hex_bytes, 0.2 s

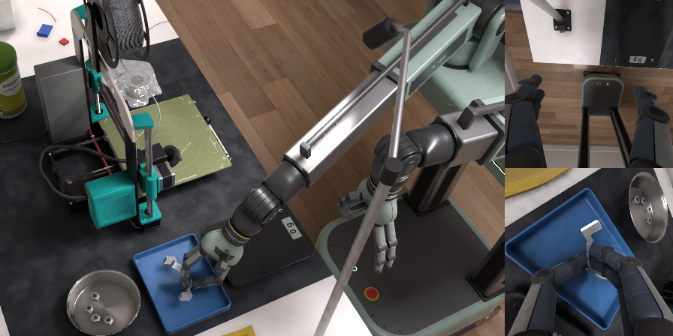R 3 1271 683, -53 79 -31, -85 -48 21, 0, tips 0 -10 145, 12 7 146, -12 8 146. L 326 1057 690, 0 100 0, -46 0 89, 126, tips 0 75 145, 12 -74 147, -12 -74 147. Camera 1309, 8 78 62, 99 -10 0

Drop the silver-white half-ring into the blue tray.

7FE7FB802800800800FC080078382980086882180086F822800800800800800800000800800800800800800800800800
